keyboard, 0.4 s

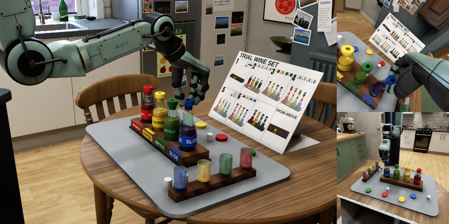R 62 365 1086, 0 100 0, 80 0 60, 25, tips 19 33 148, 32 77 150, 7 78 149, -13 52 68. Base. Camera 576, 0 35 94, 100 0 0

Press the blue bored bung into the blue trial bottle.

> f2 w1 x15
